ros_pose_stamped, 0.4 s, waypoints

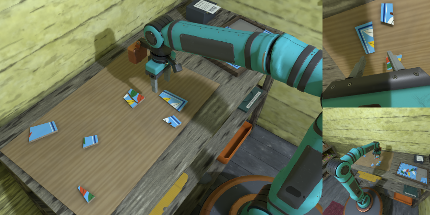R 598 31 101, 0 -1 -100, -14 99 -1, 62. Camera 51 563 856, 47 -46 -76, -70 -72 0
pose: {position: {x: 0.5984, y: 0.0309, z: 0.1008}, orientation: {x: -0.072, y: 0.997, z: -0.004, w: 0.000}}
gripper: {position: 0.0623}

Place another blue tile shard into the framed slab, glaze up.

pose: {position: {x: 0.6169, y: 0.1986, z: 0.0895}, orientation: {x: 0.124, y: 0.992, z: 0.000, w: 0.002}}
